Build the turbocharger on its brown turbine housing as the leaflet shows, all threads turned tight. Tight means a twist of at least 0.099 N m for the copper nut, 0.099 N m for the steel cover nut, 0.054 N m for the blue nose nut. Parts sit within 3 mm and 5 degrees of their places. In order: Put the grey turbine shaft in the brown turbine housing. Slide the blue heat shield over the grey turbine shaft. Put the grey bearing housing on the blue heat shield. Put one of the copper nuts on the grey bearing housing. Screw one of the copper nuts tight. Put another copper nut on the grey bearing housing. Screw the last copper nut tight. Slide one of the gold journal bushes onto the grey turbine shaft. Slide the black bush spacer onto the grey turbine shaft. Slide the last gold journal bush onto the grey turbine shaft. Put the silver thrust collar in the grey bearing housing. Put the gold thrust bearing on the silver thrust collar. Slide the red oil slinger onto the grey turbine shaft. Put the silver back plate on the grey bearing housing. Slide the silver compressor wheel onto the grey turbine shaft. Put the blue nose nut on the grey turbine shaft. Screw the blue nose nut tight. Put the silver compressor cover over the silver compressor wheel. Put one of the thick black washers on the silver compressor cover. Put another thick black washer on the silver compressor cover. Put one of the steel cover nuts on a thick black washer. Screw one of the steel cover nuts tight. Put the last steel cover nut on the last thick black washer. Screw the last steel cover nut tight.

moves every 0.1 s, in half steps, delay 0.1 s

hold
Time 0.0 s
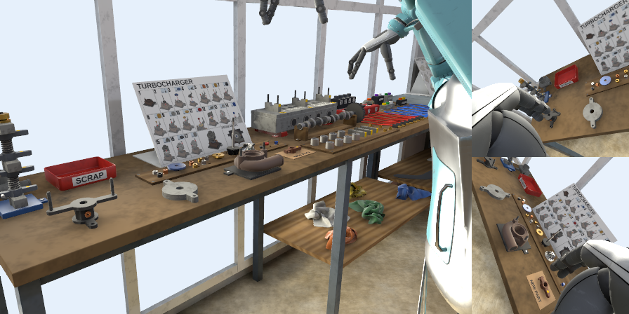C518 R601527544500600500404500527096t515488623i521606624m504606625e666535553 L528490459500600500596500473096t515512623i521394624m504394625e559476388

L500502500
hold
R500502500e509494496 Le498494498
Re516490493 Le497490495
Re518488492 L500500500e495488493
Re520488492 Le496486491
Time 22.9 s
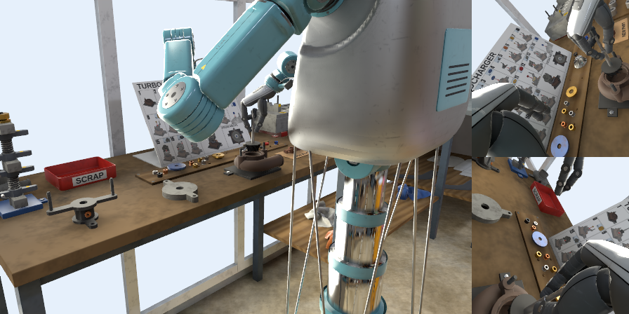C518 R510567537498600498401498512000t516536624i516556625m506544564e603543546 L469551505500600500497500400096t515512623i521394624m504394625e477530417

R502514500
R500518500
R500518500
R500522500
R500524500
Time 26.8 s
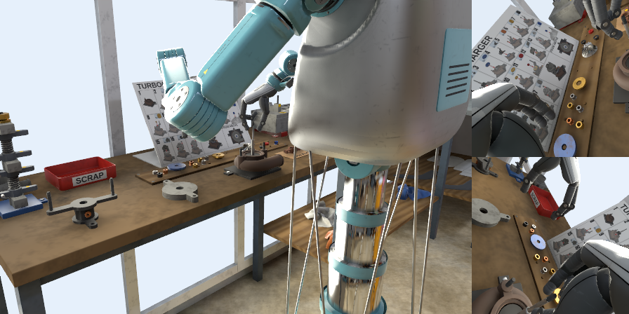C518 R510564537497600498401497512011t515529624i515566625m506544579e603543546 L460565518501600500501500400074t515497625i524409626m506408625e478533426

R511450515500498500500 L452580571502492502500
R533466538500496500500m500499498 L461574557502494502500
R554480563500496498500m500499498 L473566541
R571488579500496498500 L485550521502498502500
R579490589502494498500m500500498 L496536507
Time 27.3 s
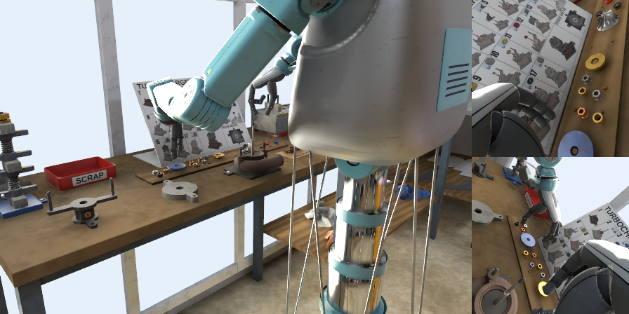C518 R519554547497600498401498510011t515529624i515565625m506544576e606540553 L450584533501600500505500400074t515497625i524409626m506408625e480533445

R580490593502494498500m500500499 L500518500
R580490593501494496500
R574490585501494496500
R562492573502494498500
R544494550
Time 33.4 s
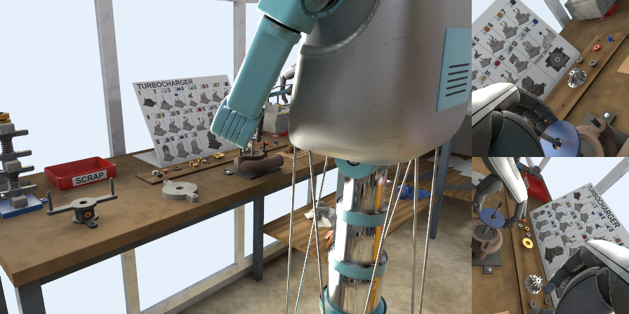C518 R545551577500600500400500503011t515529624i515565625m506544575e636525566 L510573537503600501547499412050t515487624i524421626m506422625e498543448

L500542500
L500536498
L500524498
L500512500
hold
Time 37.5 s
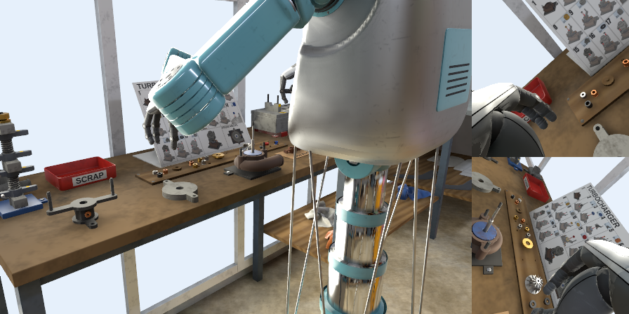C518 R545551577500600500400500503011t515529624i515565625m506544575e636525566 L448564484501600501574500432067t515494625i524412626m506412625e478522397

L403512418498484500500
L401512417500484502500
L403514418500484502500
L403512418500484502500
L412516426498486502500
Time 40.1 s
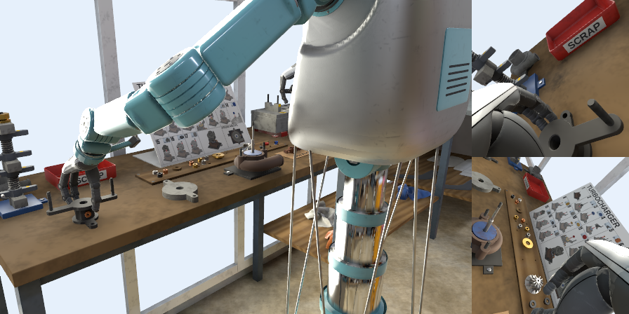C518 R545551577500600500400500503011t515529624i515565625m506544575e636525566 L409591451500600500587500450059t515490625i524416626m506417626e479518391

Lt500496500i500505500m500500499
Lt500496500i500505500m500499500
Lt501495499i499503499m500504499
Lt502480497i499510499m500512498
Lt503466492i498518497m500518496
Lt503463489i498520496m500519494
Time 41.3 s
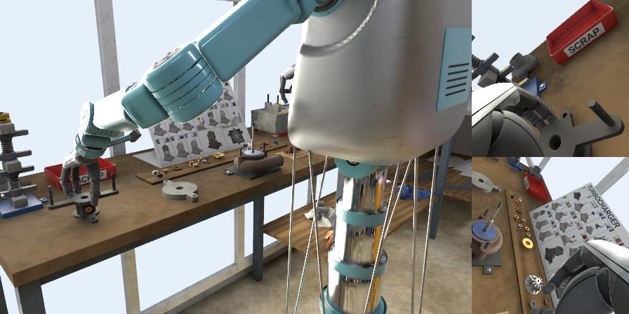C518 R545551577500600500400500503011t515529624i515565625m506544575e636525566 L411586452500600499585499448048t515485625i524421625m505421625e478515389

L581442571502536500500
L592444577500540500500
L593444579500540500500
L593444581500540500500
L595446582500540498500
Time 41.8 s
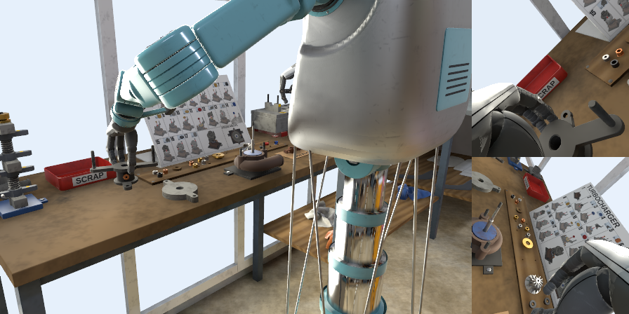C518 R545551577500600500400500503011t515529624i515565625m506544575e636525566 L432572470500600500565500424048t515485625i525421625m506421625e476510387

L597448582500540498500
L595448582500542498500
L595448582502542498500
L595450582502540500500
L595450580500540500500
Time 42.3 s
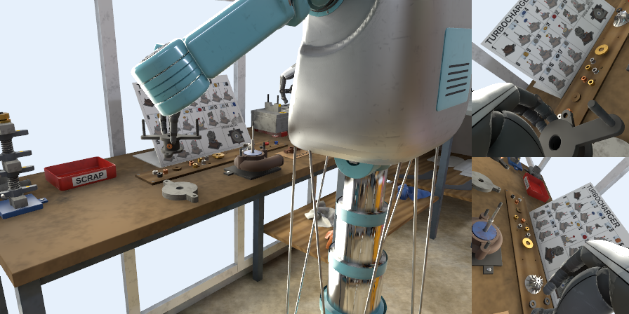C518 R545551577500600500400500503011t515529624i515565625m506544575e636525566 L457559492500600500532500405048t515485625i525421625m506421625e472515397

L595450580500540498500
L595454582500540498500
L596460584500540498500
L598470585502540500500
L601480583502540500500
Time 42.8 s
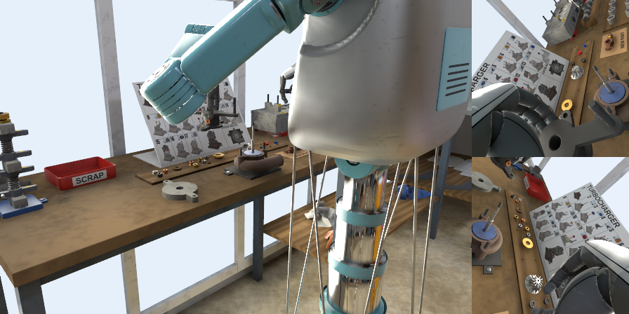C518 R545551577500600500400500503011t515529624i515565625m506544575e636525566 L485547517500600499491499400048t515485625i525421625m506421625e470524430

L597488580500540498500
L590492577500536498500
L571498560502528500500
L549504539502518500500
L524510520500508498500
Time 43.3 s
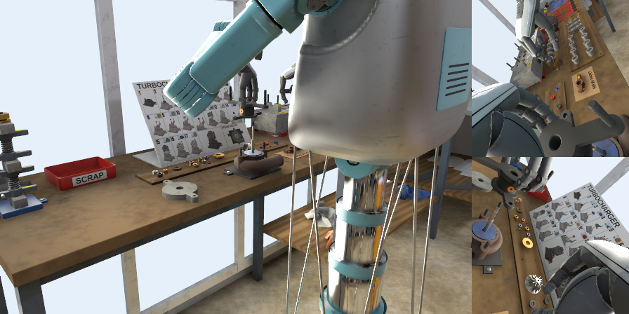C518 R545551577500600500400500503011t515529624i515565625m506544575e636525566 L507546535499600499462499408048t515485625i525421625m506421625e475526451

L507514506
L500510500
L500502498502500500500
L500496500
hold
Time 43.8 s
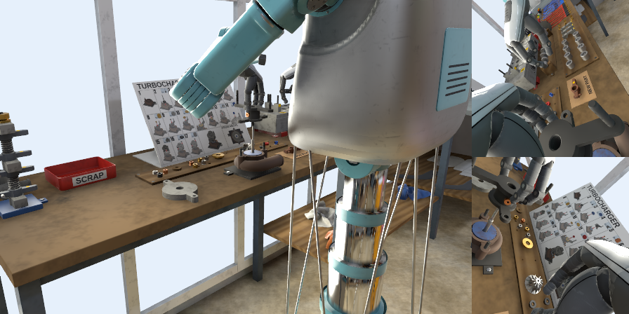C518 R545551577500600500400500503011t515529624i515565625m506544575e636525566 L510549537500600500458500409048t515485625i525421625m506421625e477527453

L500496500
L500502498t505461487i497522495
L500508498500498500500
L500514498
L500520500
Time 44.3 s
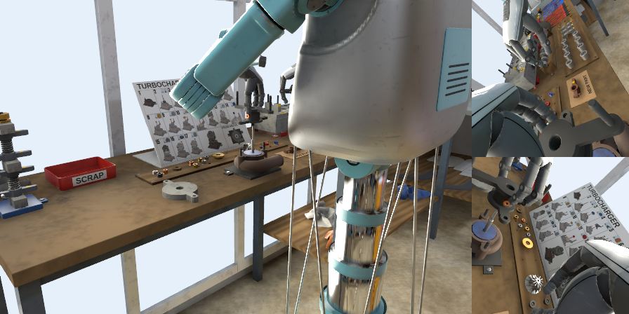C518 R545551577500600500400500503011t515529624i515565625m506544575e636525566 L510551537500600500459500409048t516485624i524421625m506421625e477527452

L500536500
L500550500
L502556498
L500554498
L500540500
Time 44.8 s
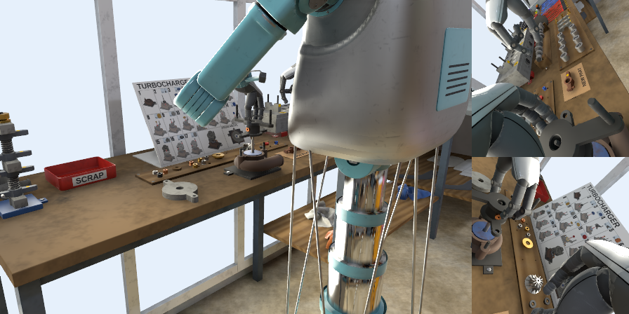C518 R545551577500600500400500503011t515529624i515565625m506544575e636525566 L510564537500600500459500409048t516485624i524421625m506421625e480532448

L500524500
L502514500t502461488
L502514500
L500516500
L500518500
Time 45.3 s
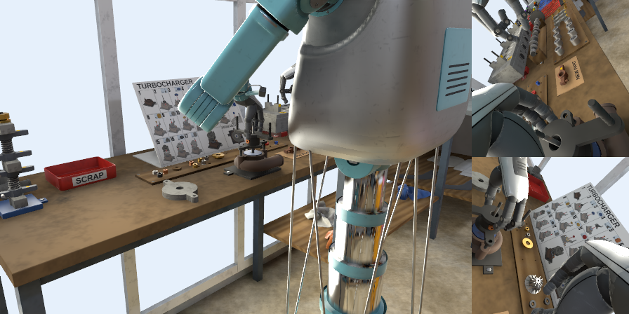C518 R545551577500600500400500503011t515529624i515565625m506544575e636525566 L510571537500600500459500409048t515485624i524421625m506421625e481533447

L500516500
L500514498
L500506500
L500500500
hold
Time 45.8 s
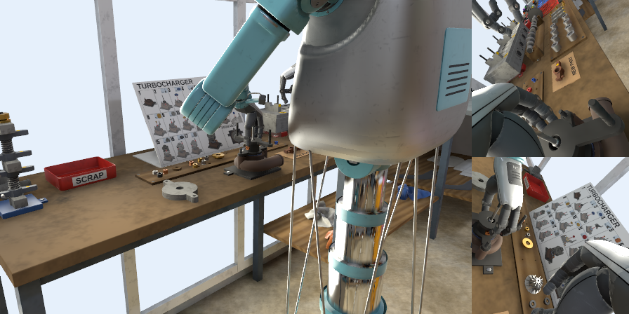C518 R545551577500600500400500503011t515529624i515565625m506544575e636525566 L510576537500600500459500409048t515485624i524421625m506421625e483534447

hold
L500502498t501479496i498511499m501510498
Lt500501500i500501500m500501500
Li500499500m500499500
Lt500501500i500499500m500499500
Lt500501500i500498500m500498500
L500502500t500502500i500497500m500498500
L500502500t500509500i500491500m500492500
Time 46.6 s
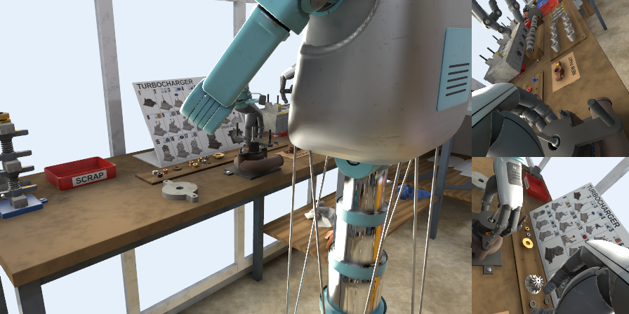C518 R545551577500600500400500503011t515529624i515565625m506544575e636525566 L510576537500600500459500409055t515488624i524418625m506418625e483534446

Li500490500m500489500
Lt500506500i500495500m500493500
Lt500501500i499501500m500499500
L500494500m501503500
L500484500
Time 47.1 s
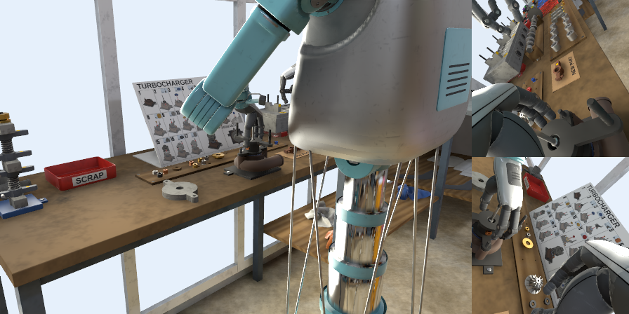C518 R545551577500600500400500503011t515529624i515565625m506544575e636525566 L510576537500600500459500409070t515496625i524411626m506410625e483534446

L500466500
L500446500
L500434500
L500430502
L500440500
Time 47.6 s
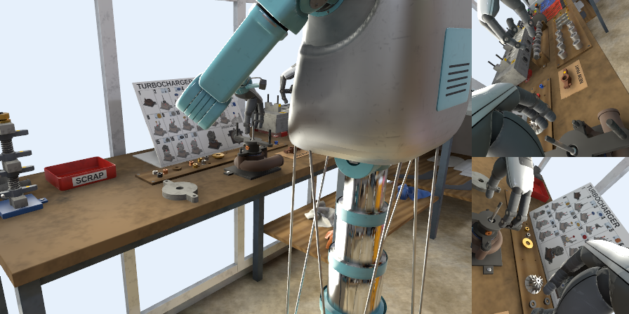C518 R545551577500600500400500503011t515529624i515565625m506544575e636525566 L510563537500600500459500409068t515495625i523412626m507412625e480532448

L500458500
L500476500
hold
hold
hold
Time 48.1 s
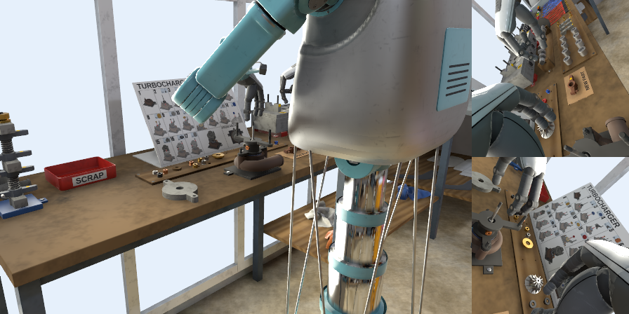C518 R545551577500600500400500503011t515529624i515565625m506544575e636525566 L510555537500600500459500409068t515495625i523412626m507412625e478529451

Li500499500
Lt500504500i498495500m499512496
Lt500510500i495489500m498535480
Lt501515499i494485499m499540462
Lt501513498i494488498m501529459
Lm501512473
Lt500503499
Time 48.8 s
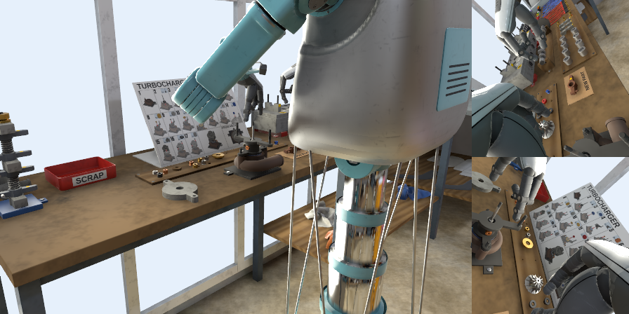C518 R545551577500600500400500503011t515529624i515565625m506544575e636525566 L510555537500600500459500409069t515509624i517396624m505453590e478529451

Lm500501494
Lm500500495
hold
hold
hold
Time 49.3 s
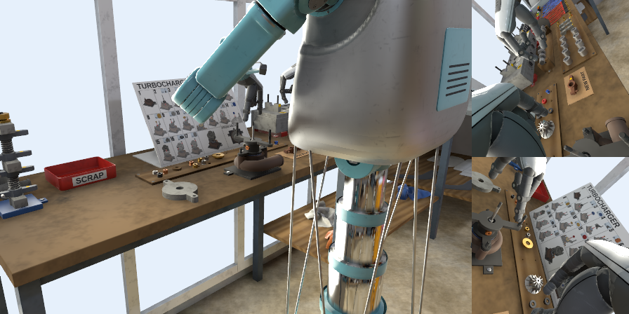C518 R545551577500600500400500503011t515529624i515565625m506544575e636525566 L510555537500600500459500409071t515512623i516395624m506457575e478529451

hold
L486498499500496500500t500492502i500503501
L468500495500490500500t500486502i500508502
L441502489500482500500t500484501i500512501
L417504484500474500500t500488500i500511500
L398516480500466500500t500490500
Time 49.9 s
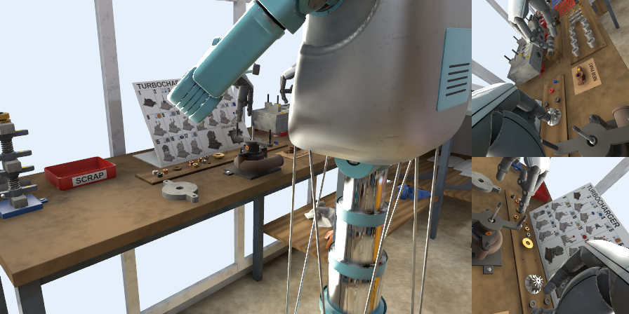C518 R545551577500600500400500503011t515529624i515565625m506544575e636525566 L501556536500600500468500405051t515498625i516406627m506457575e476528448

L386532478500462500500t500488500i500507499
L382542479500460500500t500487500i500511500
L384550479500460500500t500489500i500512500
L386554479500460500500t500491500i500512500
L388556478500458500500t500492500i500512500
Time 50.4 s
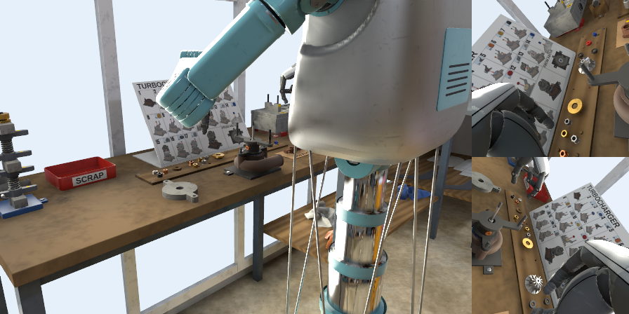C518 R545551577500600500400500503011t515529624i515565625m506544575e636525566 L471566530501600500503500400027t515481625i516421625m506457575e473528436

L392558479500460502500t500491500i500512500
L398562480500462502500t500498499i500504499
L417562484500468502500t501485496i501516496m500500498
L443560490500478502500t500497500i499503500m501500500
L470548496502488502500t501490498i501509498m500500499
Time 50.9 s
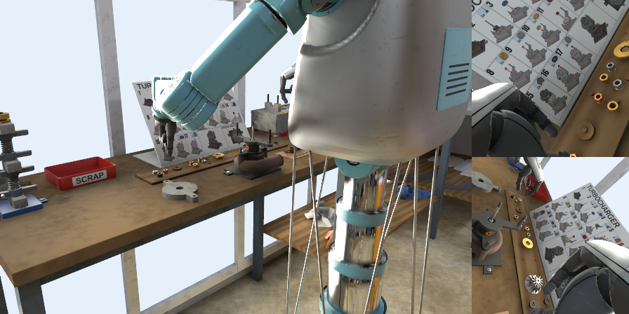C518 R545551577500600500400500503011t515529624i515565625m506544575e636525566 L445582525501600499536499407006t516468623i516438624m506457573e474529433

L490536500t499505502i499495502m500500501
L502520502t500495499i501506499m499500500
L502506500500500500500t501485495i502515495m500500497
Lt500503501i499497501m500500501
Lm500500501
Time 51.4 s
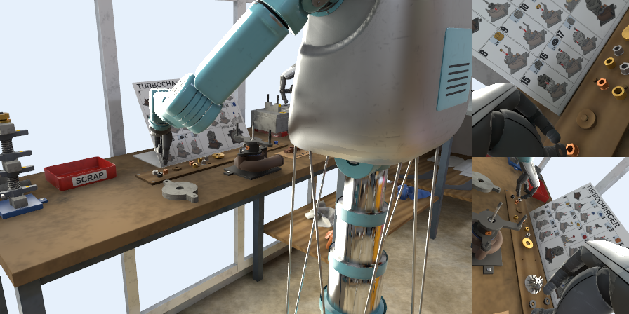C518 R545551577500600500400500503011t515529624i515565625m506544575e636525566 L442588524500600500539500408000t516460622i517447623m506457572e476531435

hold
hold
L502504502500488500500
L502508502500474500500
L502512500500462500500
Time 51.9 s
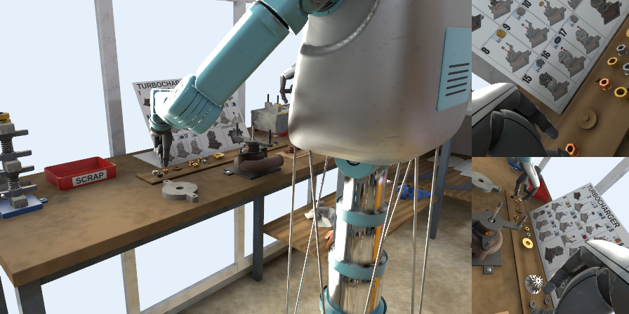C518 R545551577500600500400500503011t515529624i515565625m506544575e636525566 L442589524500600500545500411009t515470625i515436626m506457574e477531435

L502516498500454500500
L502518500500452502500
L504520501500458502500
L502522500500474500500
L500520500500490500500t500496500i501504500
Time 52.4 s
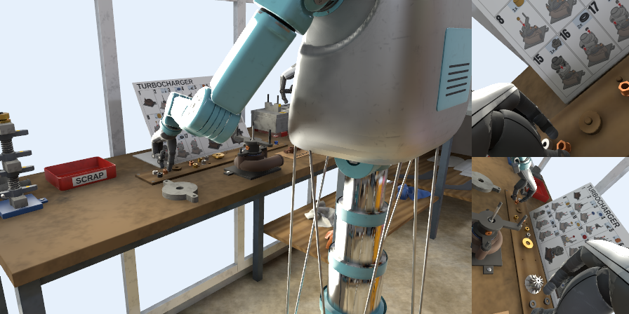C518 R545551577500600500400500503011t515529624i515565625m506544575e636525566 L443593524500600500575500434009t515470625i515436626m506457574e485537439

L500512500t500494500i501506500
Lt500494500i501506500
Lt499494500i500506500
Lt500497499i500503499
Lt501494497i501507497m500500498
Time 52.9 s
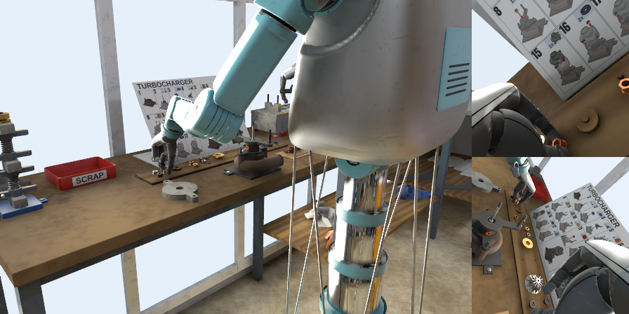C518 R545551577500600500400500503011t515529624i515565625m506544575e636525566 L443595525500600500576500435002t515466625i516441627m506457574e487538440

Lt501491497i501509497m500500497
L500490500m500500497
L502476500m500500497
L520466502m500500497
L544464503500504500500m500500497
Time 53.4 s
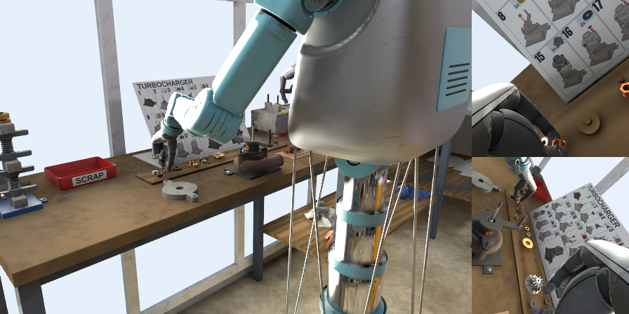C518 R545551577500600500400500503011t515529624i515565625m506544575e636525566 L444592525500600500576500435001t515465625i516442626m506456570e486538440

L575464504498506500500
L599464505498508500500m500500497
L613466508500510500500
L615466508500510500500
L615464508500510500500m500500497e532516505
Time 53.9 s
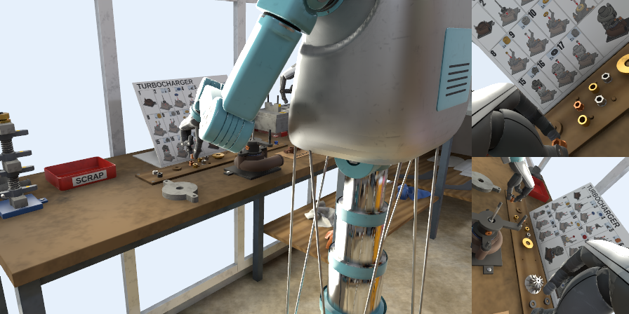C518 R545551577500600500400500503011t515529624i515565625m506544575e636525566 L467582526500600500572500430001t515465625i516442626m506456567e492542436

L615464508500510500500
L609468507498510498500
L599470507498508498500m500499498
L574480506500506500500
L550494505500506500500
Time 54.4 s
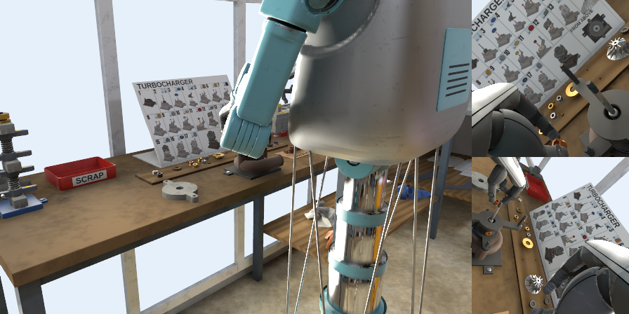C518 R545551577500600500400500503011t515529624i515565625m506544575e636525566 L496574528500600500566500425001t515465625i516442626m506455563e502546439

L524508501
L508516502
L502512500
L500506500
hold
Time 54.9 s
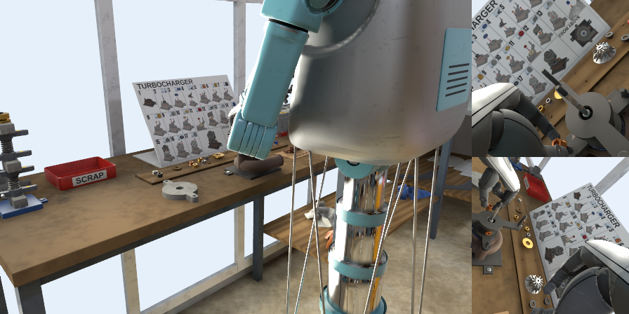C518 R545551577500600500400500503011t515529624i515565625m506544575e636525566 L501575528500600500564500423002t515465625i516442626m506455563e505547440

hold
L500504500
L500508500
L500510500
L500512500
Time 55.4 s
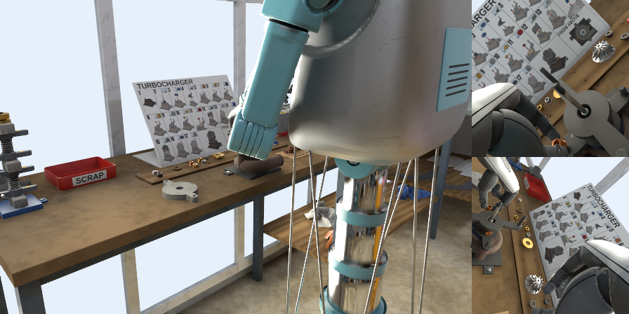C518 R545551577500600500400500503011t515529624i515565625m506544575e636525566 L501577528500600500564500423002t515465625i516442626m506455563e506547439

L500512500
L500512500
hold
hold
hold
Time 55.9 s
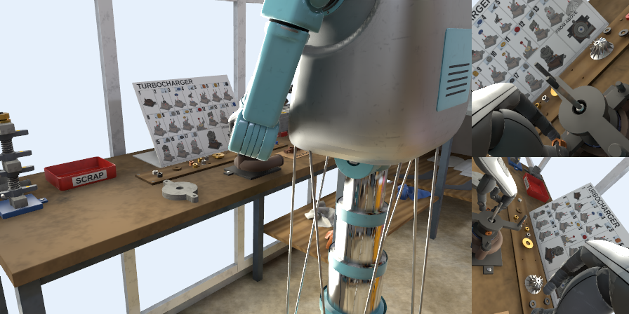C518 R545551577500600500400500503011t515529624i515565625m506544575e636525566 L501579528500600500564500423002t515466625i516442626m506455563e506547439

Lt501494498i501506498
Lt500498499i500502499
Lt500501500i500499500
Lt500501500i500499500
Lt500502500i500498500
Lt500502500i499497500
Lt500505500i499494500m500500502
Lt500503500i499496500
Lm500501507
Lm500503506
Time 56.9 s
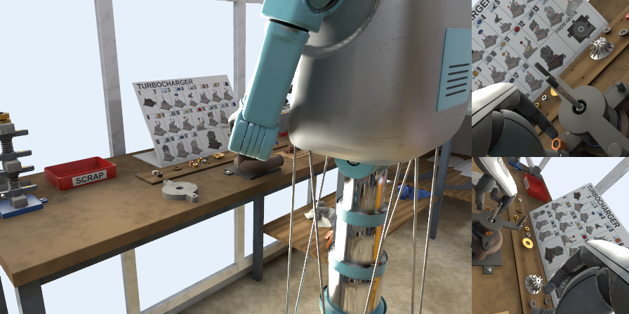C518 R545551577500600500400500503011t515529624i515565625m506544575e636525566 L501579528500600500564500423010t515471625i515435626m506455564e506547439

Li500501500m500501507
L500500500500506500500m500500505
L500500500500516500500t500499500
L500500500500528500500
L500500500500536500500m500500501
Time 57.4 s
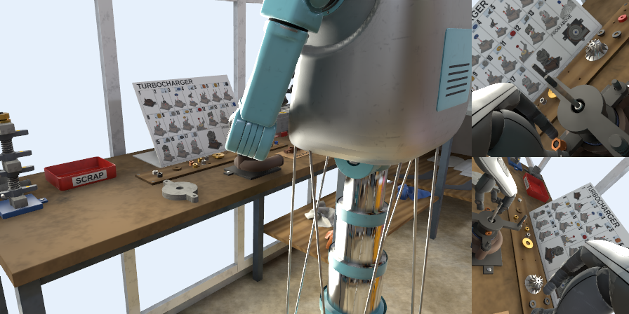C518 R545551577500600500400500503011t515529624i515565625m506544575e636525566 L501579528500600500558500418009t515470625i515436626m506457573e505547438

L500500500500532500500e462486488
L500500500500522500500
L497502505
L493502513500504498500
L489502512
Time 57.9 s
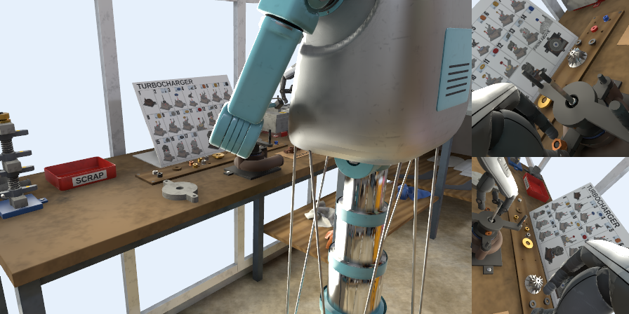C518 R545551577500600500400500503011t515529624i515565625m506544575e636525566 L500579529500600500540500408009t515470625i515436626m506457574e497544436

L485500505
L482500506
L483500511t500495499
L490500516t500494498
L498500518t501493498
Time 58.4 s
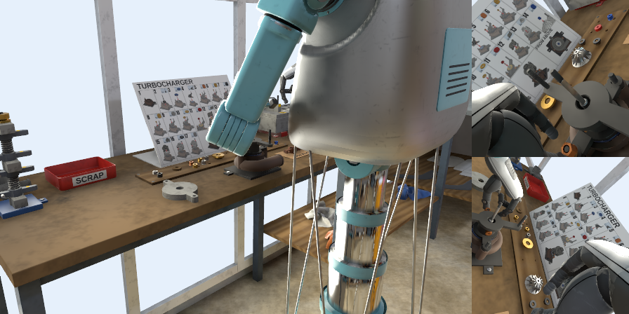C518 R545551577500600500400500503011t515529624i515565625m506544575e636525566 L497580531500600500539499408012t514474625i515436626m506457574e496544437

L506498518t503493498
L513498517
L521500517t505497500
L526502512
L525502497t503502501
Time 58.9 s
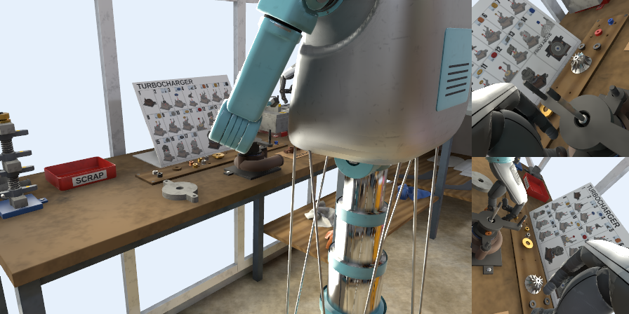C518 R545551577500600500400500503011t515529624i515565625m506544575e636525566 L499580536500600500539500408004t516466623i515436626m506457574e497544441

L519500486t499503501
L507500479t498503501
L494500478
L488500481t499502500
L483500486
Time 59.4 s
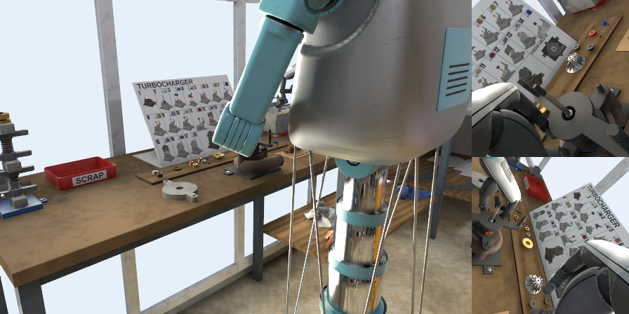C518 R545551577500600500400500503011t515529624i515565625m506544575e636525566 L502580532501600500539500408007t518469624i515436626m506457574e499545439

L479500491t497501500
L478500497t496499500
L480500506
L485500513t496496499
L492500517t498494499
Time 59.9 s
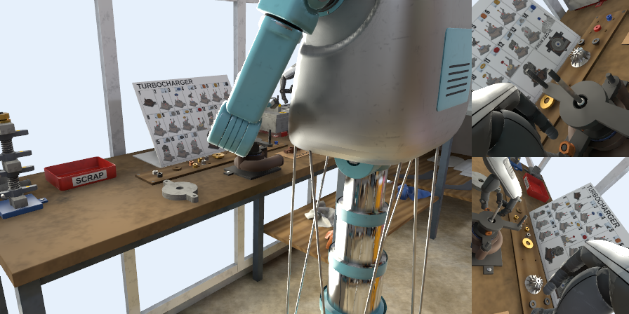C518 R545551577500600500400500503011t515529624i515565625m506544575e636525566 L497580531500600500539500408012t513474625i515436626m506457574e496544437

L498498518
L505498515t502495499
L511500515t504496499
L519500516t505497499
L526500514500500500500t506499500
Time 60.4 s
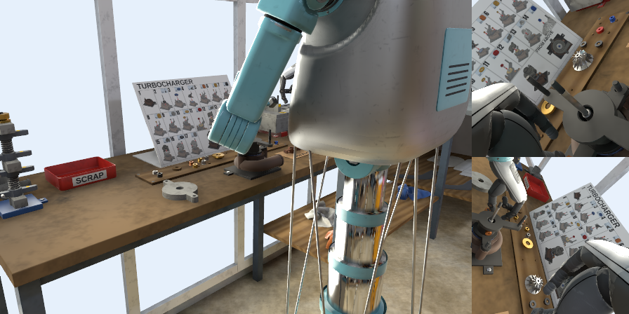C518 R545551577500600500400500503011t515529624i515565625m506544575e636525566 L497579535500600500539500408005t511467623i515436626m506457574e497544440

L527502500t506502501
L519502486t502503501
L507500477t500503501
L495500476
L488500481t499501500
